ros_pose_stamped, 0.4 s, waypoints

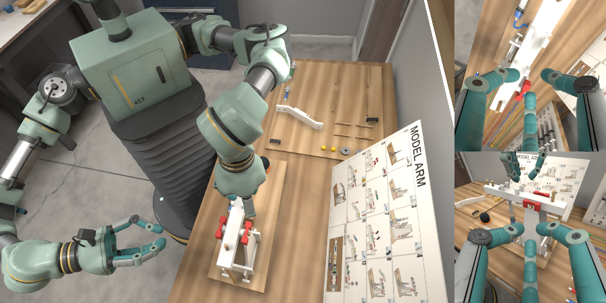R 545 -157 250, 27 94 -22, 80 -35 -49, 20, tips 0 -18 146, 15 9 147, -16 9 147. L 579 41 274, 0 0 -100, -24 97 0, 34, tips 0 25 147, 21 -12 146, -22 -12 147. Base. Camera 814 -60 799, -55 20 -81, 51 85 -13
right_pose: {position: {x: 0.5451, y: -0.1571, z: 0.2496}, orientation: {x: -0.726, y: -0.291, z: -0.385, w: 0.490}}
right_gripper: {position: 0.0198}
right_thumb: {thumb_x: 0.0000, thumb_y: -0.0178, thumb_z: 0.1461}
right_index: {index_x: 0.0152, index_y: 0.0089, index_z: 0.1465}
right_middle: {middle_x: -0.0155, middle_y: 0.0095, middle_z: 0.1467}
left_pose: {position: {x: 0.5793, y: 0.0408, z: 0.2735}, orientation: {x: -0.119, y: 0.993, z: 0.002, w: 0.000}}
left_gripper: {position: 0.0338}
left_thumb: {thumb_x: 0.0000, thumb_y: 0.0249, thumb_z: 0.1470}
left_index: {index_x: 0.0215, index_y: -0.0122, index_z: 0.1464}
left_middle: {middle_x: -0.0217, middle_y: -0.0125, middle_z: 0.1467}
base: {forward: 0.0000, left: 0.0000, turn_left: 0.000}

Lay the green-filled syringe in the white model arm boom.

right_pose: {position: {x: 0.5451, y: -0.1574, z: 0.2496}, orientation: {x: -0.726, y: -0.292, z: -0.383, w: 0.490}}
right_gripper: {position: 0.0184}
right_thumb: {thumb_x: 0.0000, thumb_y: -0.0173, thumb_z: 0.1463}
right_index: {index_x: 0.0155, index_y: 0.0091, index_z: 0.1467}
right_middle: {middle_x: -0.0152, middle_y: 0.0094, middle_z: 0.1465}
left_pose: {position: {x: 0.5793, y: 0.1634, z: 0.2736}, orientation: {x: -0.118, y: 0.993, z: 0.002, w: 0.000}}
left_gripper: {position: 0.0340}
left_thumb: {thumb_x: 0.0000, thumb_y: 0.0250, thumb_z: 0.1470}
left_index: {index_x: 0.0216, index_y: -0.0122, index_z: 0.1463}
left_middle: {middle_x: -0.0215, middle_y: -0.0124, middle_z: 0.1467}
base: {forward: 0.0001, left: -0.0003, turn_left: 0.000}
